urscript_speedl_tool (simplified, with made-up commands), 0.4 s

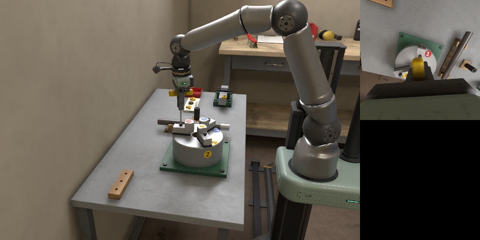R 2 458 1069, 0 100 0, -17 0 99, 17. Base. Camera 677, 0 44 90, 100 0 0

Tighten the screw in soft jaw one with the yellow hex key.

speedl(in_tool([0.001, -0.001, -0.034, 0.00, 0.01, -1.50]), a=5)
rq_move(255)
set_base([0.000, 0.000, 0.000])
